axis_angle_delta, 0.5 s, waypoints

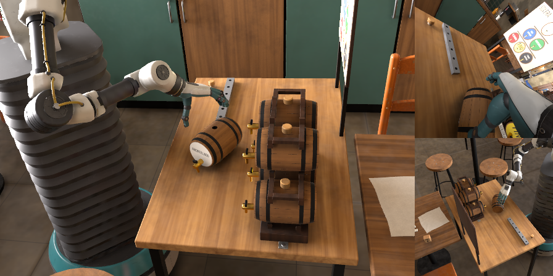R 341 -378 129, 14 -20 -97, 99 8 12, 96, tips 15 -21 117, 21 115 119, 5 116 119, -12 116 116, -28 112 97. Base. Camera -152 -1434 918, 34 72 -60, 87 -49 -10

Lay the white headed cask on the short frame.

position: -2.2 -1.6 0.3; rotation: 0.19 -0.42 -0.89 35.8; thumb: 0.0 0.0 0.0; index: 0.0 0.0 0.0; middle: 0.0 0.0 0.0; ring: 0.0 0.0 0.0; little: 0.0 0.1 -0.1
base: 0.0 0.0 0.0
